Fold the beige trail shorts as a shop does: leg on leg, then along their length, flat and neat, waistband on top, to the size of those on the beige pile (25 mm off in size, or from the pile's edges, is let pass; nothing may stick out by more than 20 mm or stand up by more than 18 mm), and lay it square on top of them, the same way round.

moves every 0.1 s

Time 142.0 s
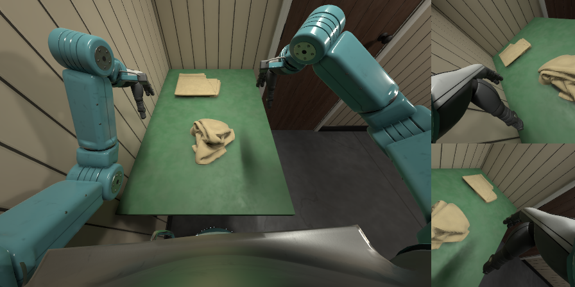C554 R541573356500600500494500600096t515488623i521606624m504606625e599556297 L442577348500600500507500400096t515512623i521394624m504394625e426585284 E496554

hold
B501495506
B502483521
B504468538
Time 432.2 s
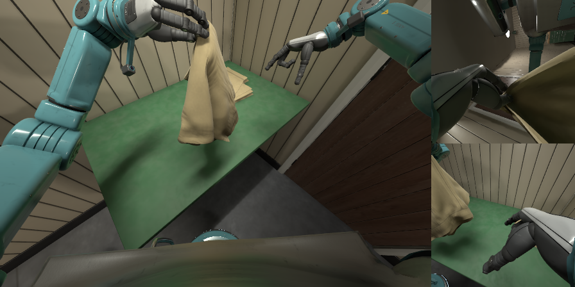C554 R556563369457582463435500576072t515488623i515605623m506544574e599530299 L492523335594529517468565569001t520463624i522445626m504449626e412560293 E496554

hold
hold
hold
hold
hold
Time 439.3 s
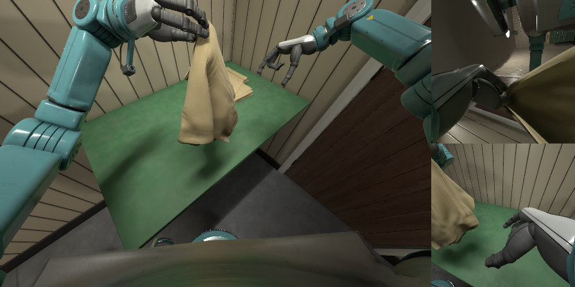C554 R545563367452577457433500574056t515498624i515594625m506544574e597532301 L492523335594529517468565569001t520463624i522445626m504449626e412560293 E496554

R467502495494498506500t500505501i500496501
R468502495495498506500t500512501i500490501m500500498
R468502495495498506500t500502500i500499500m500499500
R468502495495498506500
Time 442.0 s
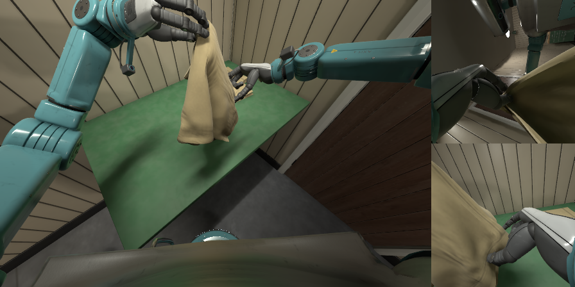C554 R510569353426558465457500590047t516504624i515589625m506544575e602522296 L492523335594529517468565569001t520463624i522445626m504449626e412560293 E496554

R494504499
hold
hold
hold
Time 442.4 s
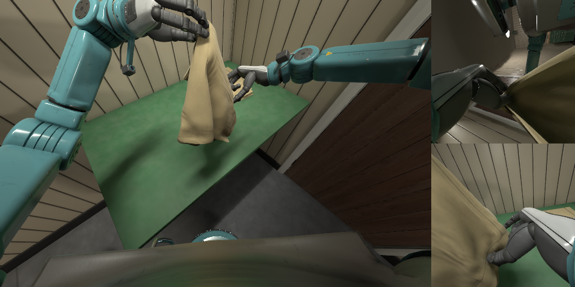C554 R509571353426558465457500590047t516504624i515589625m506544575e601523297 L492523335594529517468565569001t520463624i522445626m504449626e412560293 E496554

hold
hold
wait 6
Rt500503500i500496500
Rt500506500i500494500
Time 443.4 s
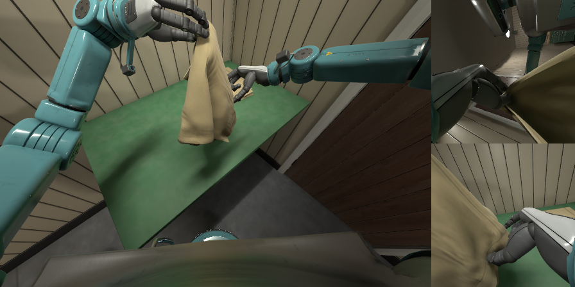C554 R509570353426558465457500590045t516505624i515587625m506544575e601523297 L492523335594529517468565569001t520463624i522445626m504449626e412560293 E496554

Ri500494500
Rt499505500i500494500
Rt499504500i500494500
Rt500504500i500495500
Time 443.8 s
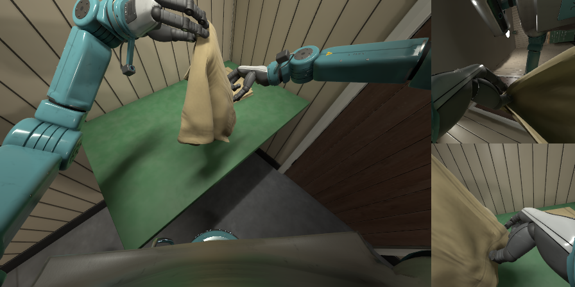C554 R509570353426558465457500590035t515511624i515580625m506544575e601523297 L492523335594529517468565569001t520463624i522445626m504449626e412560293 E496554

Rt500504500i500495500
Rt500504500i500495500
Rt500504500i500495500
Rt500504500i500496500
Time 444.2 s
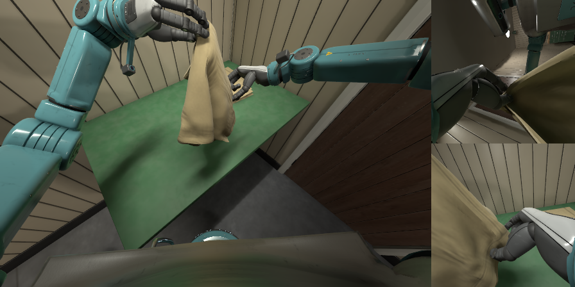C554 R509570353426558465457500590028t515516624i515574625m506544575e601523297 L492523335594529517468565569001t520463624i522445626m504449626e412560293 E496554

Rt500504500i500496500
Rt500504500i500496500
Rt500504500i500496500
Rt500504500i500496500
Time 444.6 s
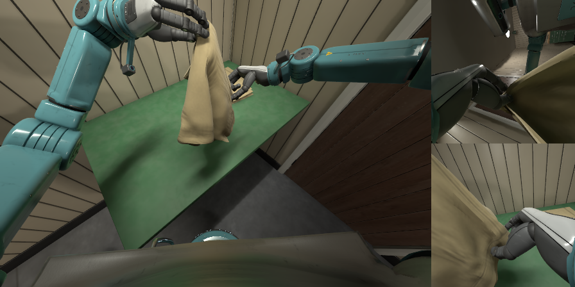C554 R509570353426558465457500590022t515520624i515570625m506544575e601523297 L492523335594529517468565569001t520463624i522445626m504449626e412560293 E496554

Rt500504500i500496500
Rt500504500i500496500
Rt500504500i500496500
Rt500504500i500496500
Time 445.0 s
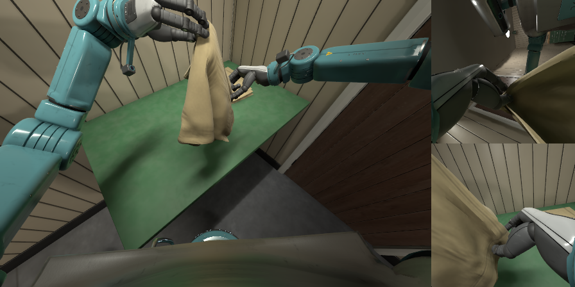C554 R509570353426558465457500590016t515524624i516566625m506544575e601523297 L492523335594529517468565569001t520463624i522445626m504449626e412560293 E496554

Rt500504500i500495500
Rt500505500i500495500
Rt500505500i500495500
Rt499505500i500495500
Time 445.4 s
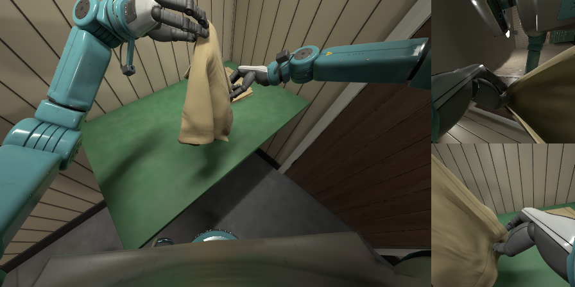C554 R509570353426558465457500590008t515529624i516561626m506544575e601523297 L492523335594529517468565569001t520463624i522445626m504449626e412560293 E496554

Rt500505500i501495500
Rt500505500i501494500
Rt500505500i501494500
Rt500505500i501494500
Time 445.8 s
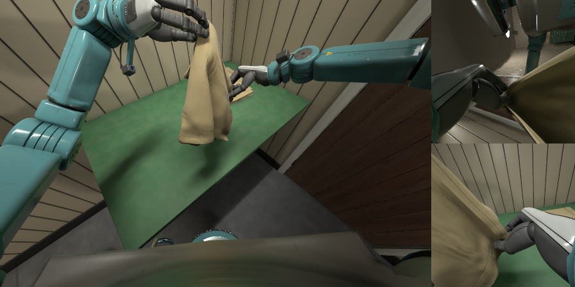C554 R509570353426558465457500590000t515534625i516555626m506544575e601523297 L492523335594529517468565569001t520463624i522445626m504449626e412560293 E496554

Rt500505500i501494499
Rt500506499i501493498
Rt500507499i501493498
Rt500508498i501493498m500500499
Rt501520493i503480492m500500497
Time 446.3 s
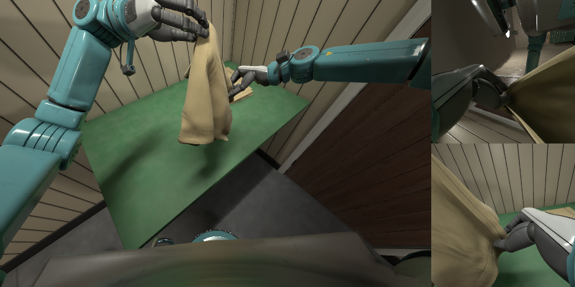C554 R509570353426558465457500590000t516535625i517554626m506544575e601523297 L492523335594529517468565569001t520463624i522445626m504449626e412560293 E496554

Rt503531486i506469484
Rt504535483i507466481m500500497
Rm500500497
Rm500500497
Rm500500497
Rm500500497
Rm500500497
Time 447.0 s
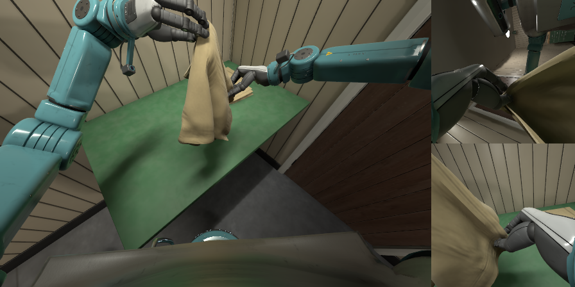C554 R509570353426558465457500590000t516537625i516552626m506544567e601523297 L492523335594529517468565569001t520463624i522445626m504449626e412560293 E496554

Rm500500497
Rm500500497
Rm500500497
Rm500501498
Rm500501498
R500499500501501500500 L500500500500499500500
R502498502505504499500 L499501499499495500500
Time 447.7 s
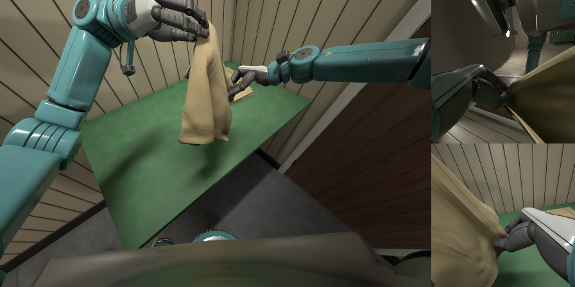C554 R509570353426558465457499590000t516537625i516552626m506545563e601523297 L492523335594529518467565568001t520463624i522445626m504449626e412560293 E496554

R505497503510508497500e507488493 L499502498499491501500
R507495504513511496500e508484491 L499502497499489501500e491504496
R508495504514511496500e507486491 L499503497499489501500e483506488
R508495504514511497500 L499503497499489500500
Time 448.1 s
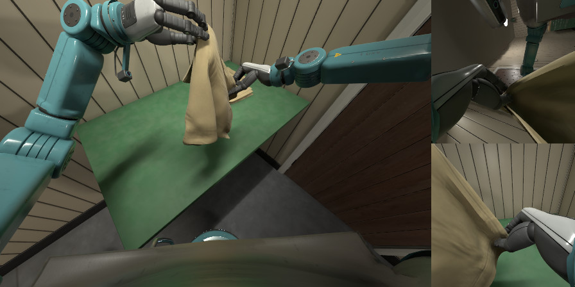C554 R511569355426566486470485594000t516537625i516552626m506545562e604518294 L492524334590531531457566562001t520463624i522445626m504449626e406563289 E496554

R507495504513511497500 L498504498499489500500
R506495504513510497500e507499494 L499504498499489501500
R506495504513510496500e508505495 L499505498499488501500
R507495504513511496500 L499505498499488501500t500468485
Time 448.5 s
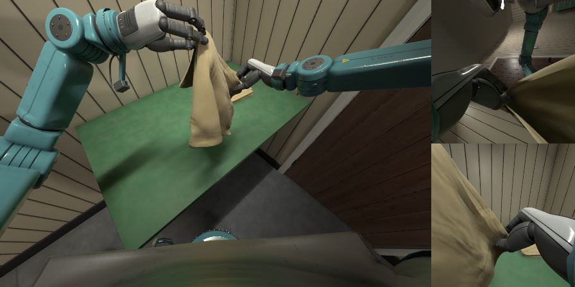C554 R514567358429570511483468593000t516537625i516552626m506545562e607517291 L491526334583532545446566552001t520463624i522445626m504449626e399564284 E496554

R507494504512510496500 L499504498499489501500
R507494505508506496500e503503498 L499505498498489501500
R506494507504502495500e499495499 L499505499498488501500
R506493507502500494500e497490499 L499506498499488501500
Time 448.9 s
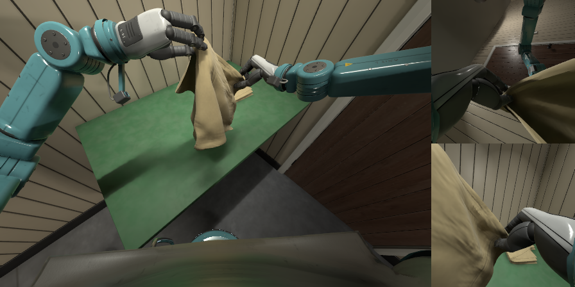C554 R517565361435572526489458590000t516537625i516552626m506545562e608518290 L490529334574535558437566541001t520463624i522445626m504449626e392562280 E496554

R506492506501500493500e496485498 L499506498499489501500
R507492507501500493500e495484498 L499507499499489501500
R507491507501500494500e494480497 L499506499499489501500
R506492505501500495500e494484498 L499506498499490501500i497523489
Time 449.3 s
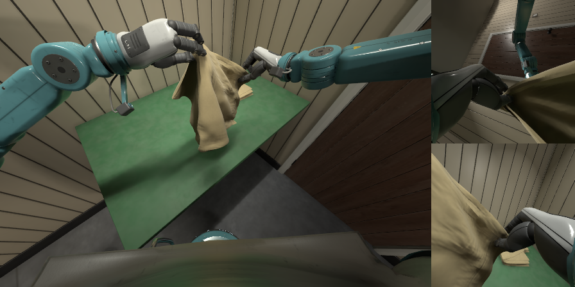C554 R521562364443577527485457589000t516537625i516552626m506545562e606510289 L490532334562537569430565528001t519463624i522446626m504449626e384553276 E496554

R505493504501500495500e495487498 L500505497499492500500e496496497
R505494505501500495500e495488498 L501506498499492500500e505517500
R505493506501499495500e494486498 L501506500499491501500e512530501
R505491505501499494500e492484497 L500506501499489501500e516533501
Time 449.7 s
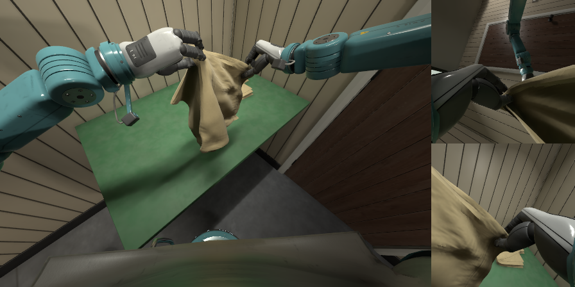C554 R523559366448581528482457588000t516537625i516552626m506545562e604505288 L489535333553538575426565519001t519464624i521446626m504450626e385557275 E496554

R505490504501500493500e491483497 L500507501499488501500e517531501
R505491505501500493500 L500508501499488501500e517528502
R505491505501500493500 L501508501499488501500e518524503
R504490505501500493500 L502509501499488501500
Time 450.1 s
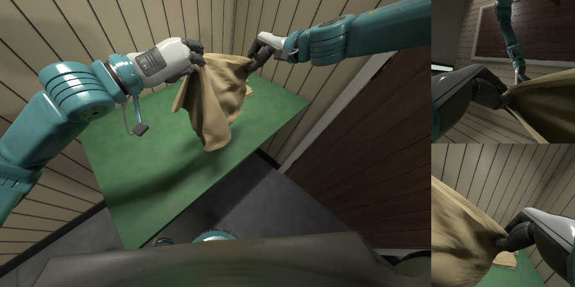C554 R525556368456585529477458588000t516537625i516552626m506545562e600497286 L489538334539541583423564505001t518464624i521446626m504450626e392569276 E496554

R504489504501500494500e489484496 L502509501499488501500
R504489504501500494500e491487496 L502509502499488501500
R505490504501500493500e492489496 L503509502499488501500
R504490504501500493500e493491497 L503509502499489501500
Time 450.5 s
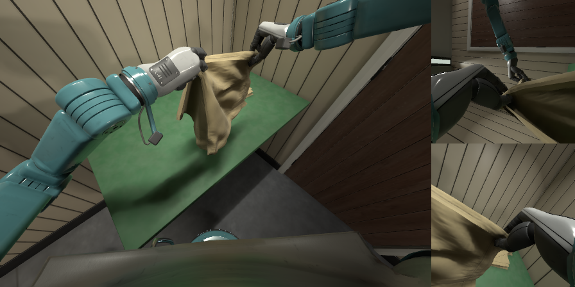C554 R528551370465589530473459587000t516537625i516552626m506545562e596491285 L489542335523542588423563490001t518464624i521446626m504450626e401577277 E496554

R503490503501499493500e495493497 L502508502499489501500
R502490503501499494500e495493498 L503508502499488501500
R503491503501500494500e494493498 L503508502499488501500
R503492503502500493500e495494498 L503507502499488501500
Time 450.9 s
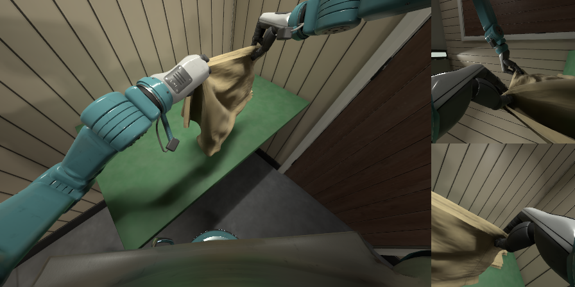C554 R529547372473591531469461586000t516537625i516552626m506545562e593488284 L490546337508544590425562476001t518464624i520446626m504450626e411583279 E496554

R502492503502500493500e495495498 L504507503499488501500
R502491503501500494500e494494498 L505507503499489501500
R502492502501500494500e493494498 L505508503498489501500
R502492502501499494500e494494498 L505507504498488502500
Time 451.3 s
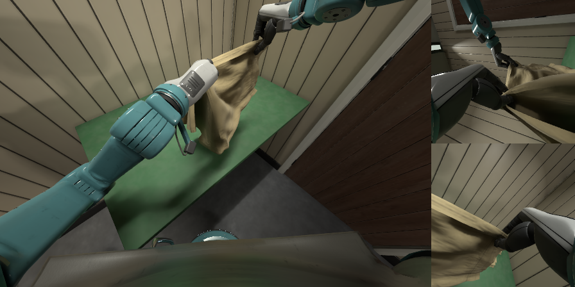C554 R530544373482593533465462586000t516537625i516552626m506545562e591486283 L491549338492546589429560463001t518464624i520446626m504450626e421586280 E496554

R502492502501499494500e495495499 L505507505499488502500
R502492502501500494500e496496499 L505506505499489501500
R501493501501500493500e496498500 L505507505499489501500i499523489
R501494501501500494500e497499500 L504506504499489501500
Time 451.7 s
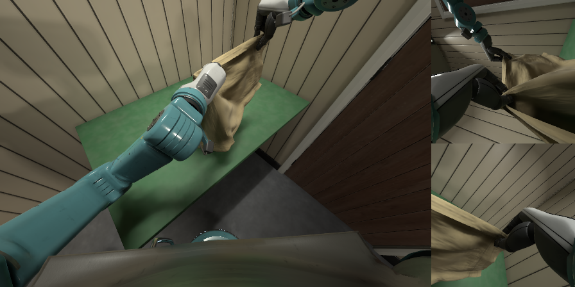C554 R531541374491594534461465585000t516537625i516552626m506545562e589484283 L493552340477547585435558450001t518464624i520446626m504450626e431587282 E496554

R501496501 L503503502
R500498500500500499500 L501501500500498500500m501513493
R500499500
hold
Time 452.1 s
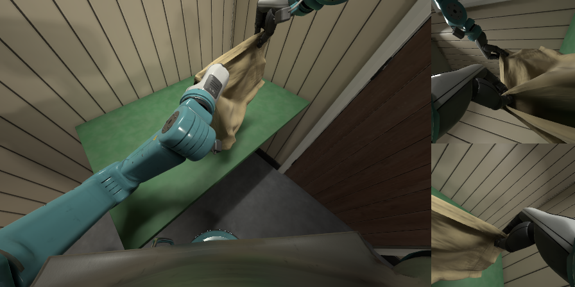C554 R531540374494594535460466585000t516537625i516552626m506545562e589484282 L493553341471547584438558446002t518464624i520446626m506450626e434587282 E496554

hold
hold
hold
hold
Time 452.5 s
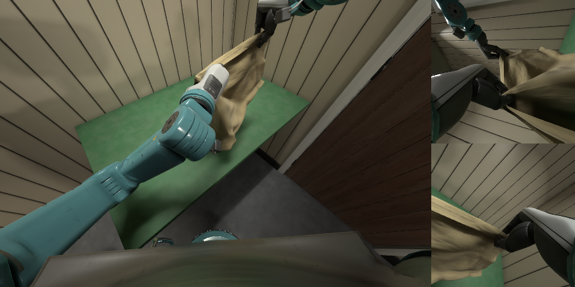C554 R531540374493594535460466585000t516537625i516552626m506545562e589484282 L493553341472547584438558447002t519464624i520447626m507450626e434587282 E496554

hold
hold
hold
hold
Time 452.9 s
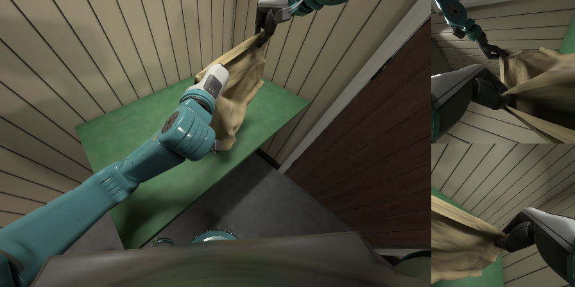C554 R531540374493594535460466585000t516537625i516552626m506545562e589484282 L493553341472547584438558447002t519464624i520447626m507450626e434587282 E496554

hold
hold
hold
hold
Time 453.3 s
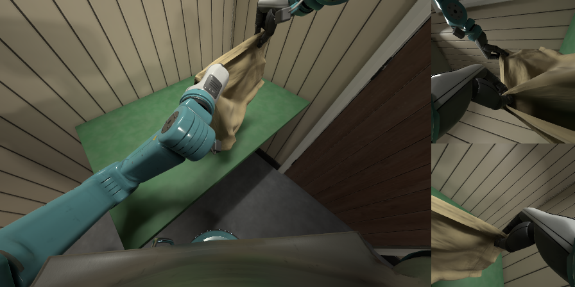C554 R531540374493594535460466585000t516537625i516552626m506545562e589484282 L493553341472547584438558447002t519464624i520447626m507450626e434587282 E496554

hold
hold
hold
hold
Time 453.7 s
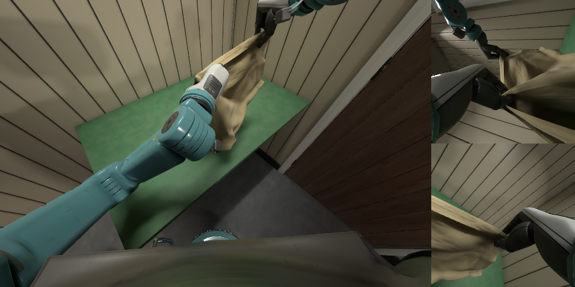C554 R531540374493594535460466585000t516537625i516552626m506545562e589484282 L493553341472547584438558447002t519464624i520447626m507450626e434587282 E496554

hold
hold
hold
hold
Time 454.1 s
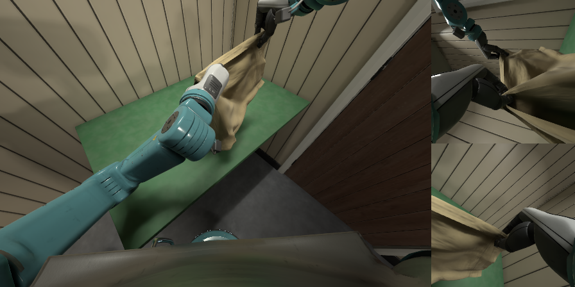C554 R531540374493594535460466585000t516537625i516552626m506545562e589484282 L493553341472547584438558447002t519464624i520447626m507450626e434587282 E496554

hold
hold
hold
hold
hold
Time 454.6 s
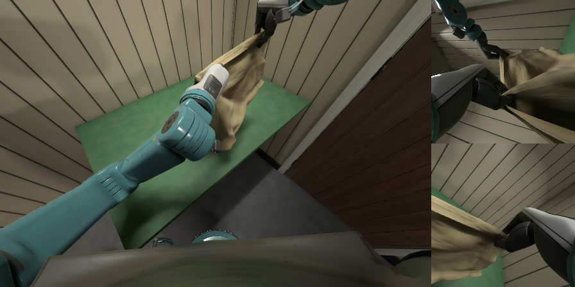C554 R531540374493594535460466585000t516537625i516552626m506545562e589484282 L493553341472547584438558447002t519464624i520447626m507450626e434587282 E496554

hold
hold
hold
hold
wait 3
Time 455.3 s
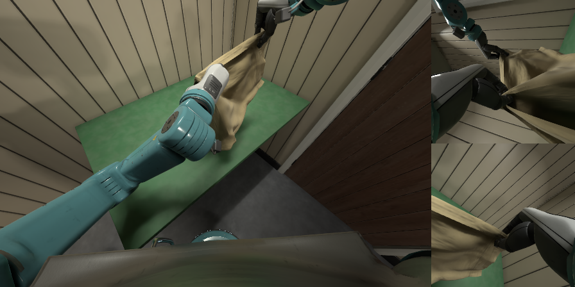C554 R531540374493594535460466585000t516537625i516552626m506545562e589484282 L493553341472547584438558447002t519464624i520447626m507450626e434587282 E496554

hold
hold
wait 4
E499500
E488499
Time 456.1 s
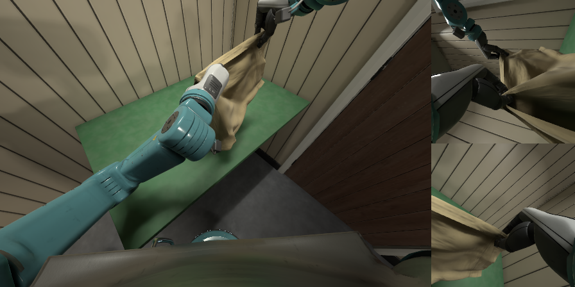C554 R531540374493594535460466585000t516537625i516552626m506545562e589484282 L493553341471547584438558447002t519464624i520447626m507450626e434587282 E496554

E465498
E434496
E403495
E377494
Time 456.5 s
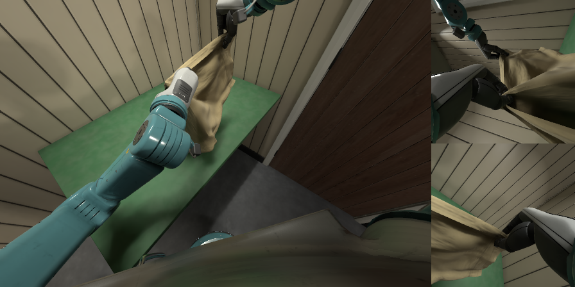C554 R497540377485594532441466573000t516537625i516552626m506545562e574484302 L468554336452547574453558433002t519464624i520447626m507450626e424588265 E482554

E359493
E348492
E347491
E356492
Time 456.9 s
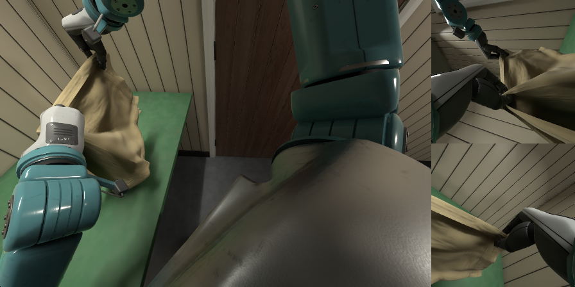C552 R410541346469594517409466522000t516537625i516552626m506545562e517485332 L411554295417547531502558418002t519464624i520447626m507450626e420588212 E445552

E373493
E398495
E430496
hold
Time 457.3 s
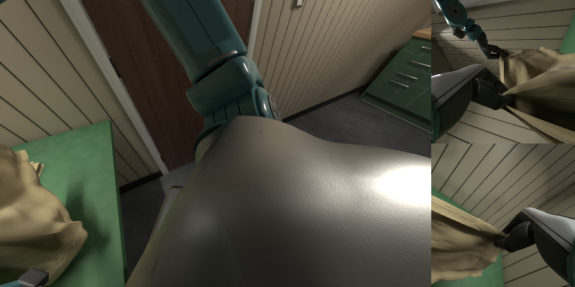C550 R366541290465594500409466477000t516537625i516552626m506545562e467485328 L392555246413547488540558429002t519464624i520447626m507450626e438589177 E417550

hold
hold
hold
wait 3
E504500
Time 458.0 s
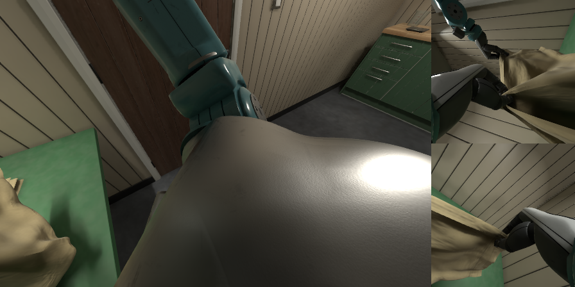C550 R363542283465594498410466472000t516537625i516552626m506545562e462485326 L391555240413547483544558431002t519464624i520447626m507450626e441589173 E414550

E520499
E546497
E577496
E606494
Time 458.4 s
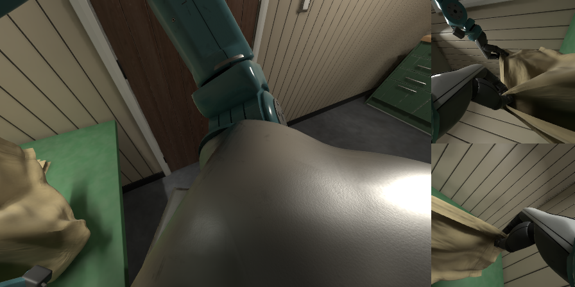C549 R374542304465594504407466487000t516537625i516552626m506545562e478485331 L394555258412547498532558425002t519464624i520447626m507450626e432589184 E424549

E631492
E647491
E655491
E654491
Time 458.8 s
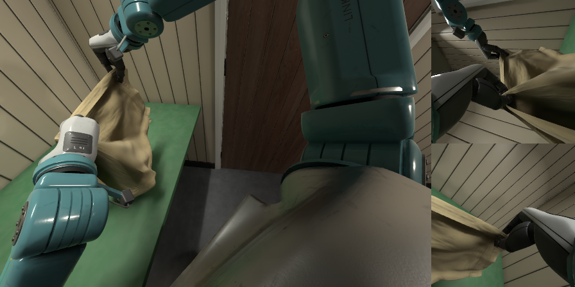C547 R439542362474594523416466543000t516537625i516552626m506545562e540486324 L429556313427547549483558420002t519464624i520447626m507450626e417590230 E459547

E645492
E627493
E601494
E569496
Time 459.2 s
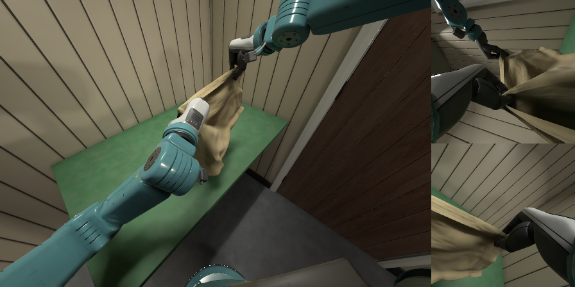C545 R522543373491594534454466582000t516537625i516552626m506545562e585487286 L486556338466547582442558443002t519464624i520447626m507450626e431590275 E492545

hold
hold
hold
hold
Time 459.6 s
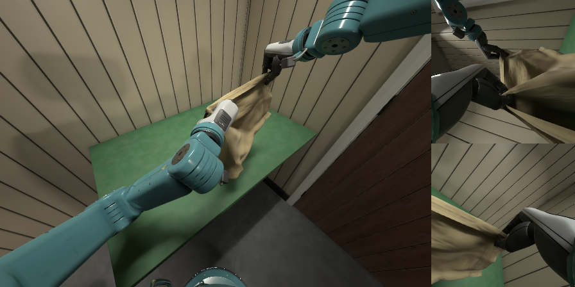C545 R540543369496594535465466587000t516537625i516552626m506545562e592487274 L500556338477547585435558451002t519464624i520447626m507450626e438591283 E500545

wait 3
B500499501
B497495504
B492488510
B487481516
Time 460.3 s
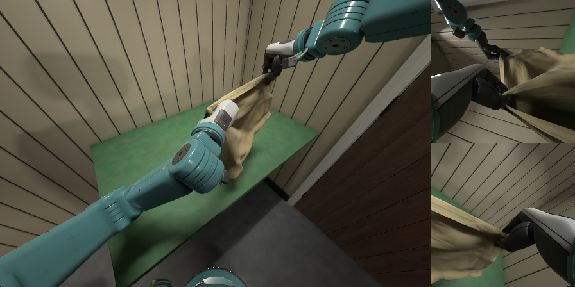C545 R541543369496594535465466587000t516537625i516552626m506545562e592487274 L500557338477547585435558451002t519464624i520447626m507450626e438591283 E500545

B483474521
L501499499i499523489 B479468526
B476462530
R501499499 B473457534
